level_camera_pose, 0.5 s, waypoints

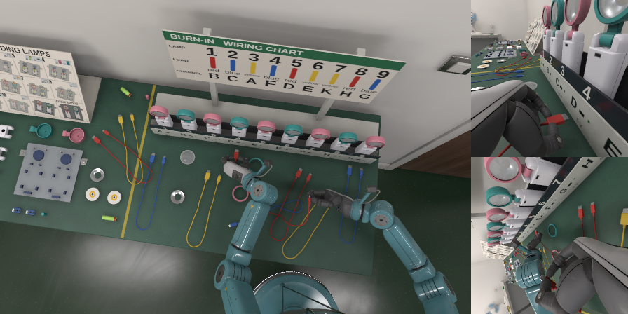R 234 1163 156, -96 -27 -7, -27 83 49, 2, tips 19 34 107, 19 56 108, 6 45 63. L 9 1324 331, 6 75 66, 99 3 -12, 4, tips 18 -33 106, 18 -60 108, 6 -44 67. Base. Camera 1357, 1 97 24, 100 -1 0
R559791289404473493473583549002t500500500i500500500m500500500 L502831333506575566599503488004t500500500i500500500m500500500 B500500500

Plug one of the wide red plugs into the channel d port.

R553803300411464529469593521000t500505498i500496498 L502831333506575566599503488001t500498499i500503499
